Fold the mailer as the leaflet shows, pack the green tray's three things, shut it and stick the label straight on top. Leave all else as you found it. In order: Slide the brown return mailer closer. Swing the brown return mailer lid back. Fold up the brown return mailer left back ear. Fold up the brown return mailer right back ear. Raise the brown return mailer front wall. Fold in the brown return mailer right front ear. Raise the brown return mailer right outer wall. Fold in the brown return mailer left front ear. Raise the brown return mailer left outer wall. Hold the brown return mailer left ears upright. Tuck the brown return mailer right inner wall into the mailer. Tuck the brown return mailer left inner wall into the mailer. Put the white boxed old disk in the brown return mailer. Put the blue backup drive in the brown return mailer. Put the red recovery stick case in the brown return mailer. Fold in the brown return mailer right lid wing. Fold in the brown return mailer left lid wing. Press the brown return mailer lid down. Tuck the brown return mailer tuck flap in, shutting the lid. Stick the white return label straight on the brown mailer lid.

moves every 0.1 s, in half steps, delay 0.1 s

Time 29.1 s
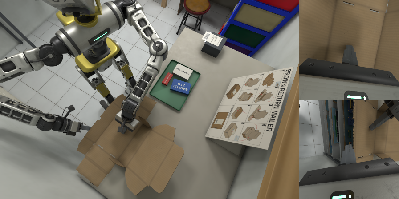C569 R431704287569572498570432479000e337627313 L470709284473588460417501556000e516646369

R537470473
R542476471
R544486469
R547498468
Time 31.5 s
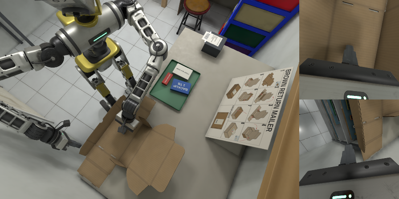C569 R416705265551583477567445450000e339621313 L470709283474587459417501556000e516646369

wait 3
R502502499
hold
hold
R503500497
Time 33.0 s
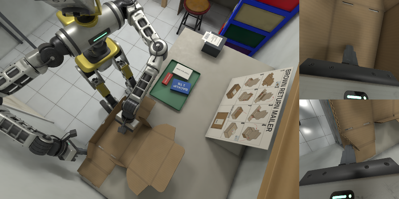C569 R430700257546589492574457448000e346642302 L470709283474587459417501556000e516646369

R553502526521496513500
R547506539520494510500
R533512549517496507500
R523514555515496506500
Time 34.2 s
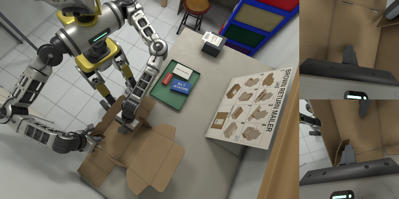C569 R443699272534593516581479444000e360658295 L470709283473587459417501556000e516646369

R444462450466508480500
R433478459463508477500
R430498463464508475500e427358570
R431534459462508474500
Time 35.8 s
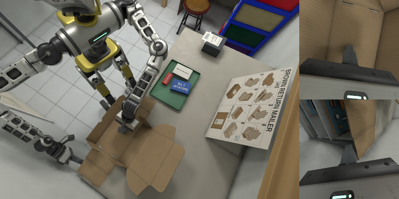C569 R421716244564564459554424465000e342640306 L470709283473587459417501556000e516646369

R510436495
R515432500
R519434506
R524434511
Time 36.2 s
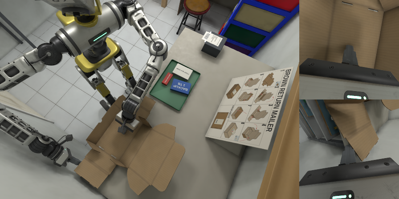C569 R423705243564565459555424465000e340636308 L471709283474587459417501556000e516646369

R529440523
R530448532
R532456541
R533458543
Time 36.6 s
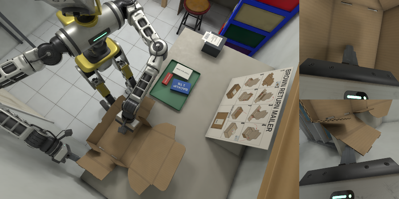C569 R428692248564565459555424465000e338633310 L471709283474587459417501556000e516646369

R536466548
R537476551
R538486555
R540492556
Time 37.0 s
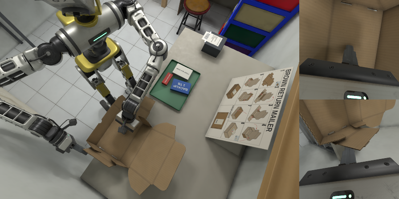C569 R435685258564565458555424465000e337631312 L471709283474587459417501556000e516646369

R542498556
R539510553
R513506527503500503500
R479496487506498508500
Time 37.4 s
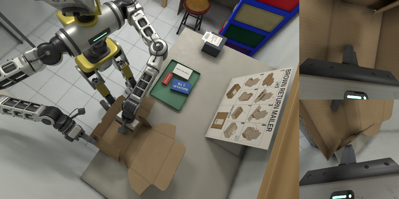C569 R443685269564565458554424465000e339634309 L471709283474587459417501556000e516646369

R446492463508498509500
R428496460507500506500
R418502468
R416506475
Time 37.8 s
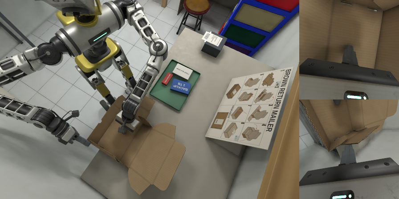C569 R434683265561569461558428462000e336629314 L471709283474587459417501556000e516646369

R443498481512498510500
R490480493529494523500e509524476
R532470505541492531500
R551470511542492533500
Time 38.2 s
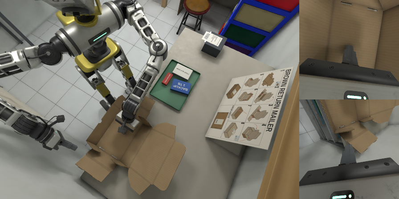C569 R422681262556577469564436457000e334625319 L471709283474587459417501556000e516646369

R561478514542492533500
R575496516538494532500e626600391
R591516518534494533500e649580406 L496522507
R600530521530494532500e655552427 L496498505
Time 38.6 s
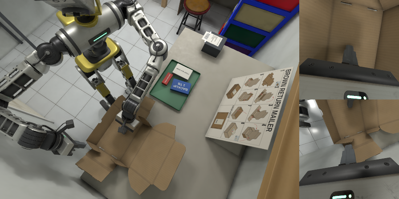C569 R435677265537593498578468446000e353645297 L471709283474587459417501556000e516646369

R601544524527496529500 L496468505504498499500
R587558523520496523500 L498436514500496500500
R569574522514496515500 L503422532496496501500
R545588517508498507500 L509428563491498502500
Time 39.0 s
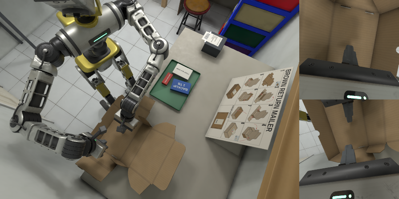C569 R455685269517597518584496445000e383654285 L470703285475588460416501555000e517641369

R528592512504500501500 L509438590487498502500
R516578511 L508442607484498504500
R510560507 L503448611485500502500
R505544504 L488474613490500499500
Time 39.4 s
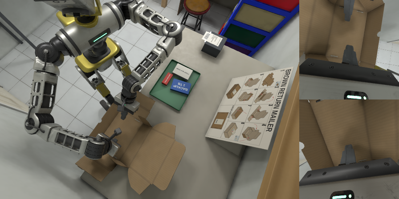C569 R463703272513597522584501446000e389661286 L472688302474584452415505553000e532630383

R502532501 L469502614493498496500
R500528500 L455522612495498494500
R500526500 L448528608497498495500e499506498
R498526499 L455530591499498496500e492512485
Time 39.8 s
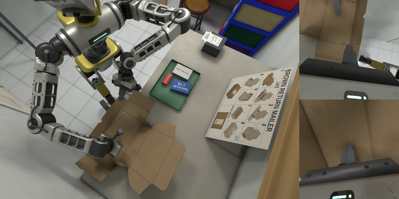C569 R463710272514597522584500446000e389663287 L467686326477581446415510552000e539625393

L465526569501498496500e487514480
L480516538
hold
hold
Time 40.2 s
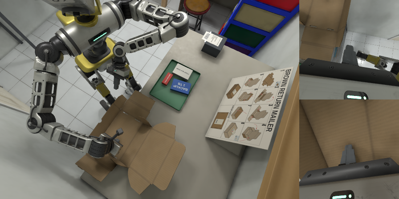C569 R463710272515597522584499446000e389663287 L459691341480581445415513550000e537628390

hold
hold
hold
L501502496
L502504494
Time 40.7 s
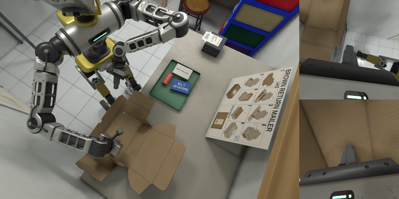C569 R463710272514597522584500446000e389663287 L459691341480581445415513550000e537628390

hold
hold
hold
L502528486500498500500
L501554475
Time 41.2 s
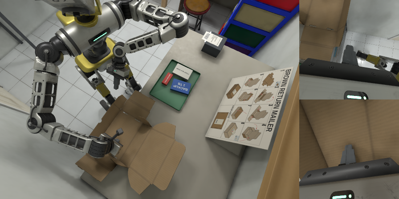C569 R463710272514597522584500446000e389663287 L459691341480581445415513550000e537628390

L501568469500496500500
L505562468500496500500e487540481
L516534467e493512494
L527502464500498500500
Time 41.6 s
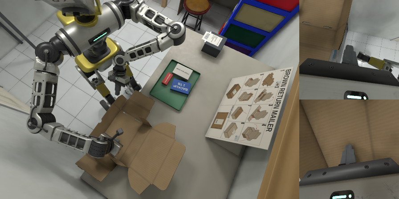C569 R463710272514597522584500446000e389663287 L459704336481581444413513548000e536638386

L539482466
L545474467499498498500
L542476462
L536480454499500498500
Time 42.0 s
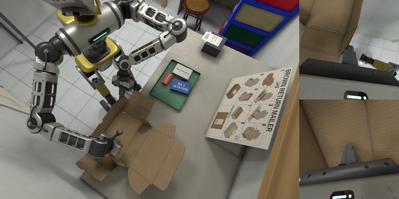C569 R463710272514597522584500446000e389663287 L466702329483581444413514547000e538634389

L528484446499498496500e492476493
L519488441497498495500e484480483
L501496440
L486504442499498498500
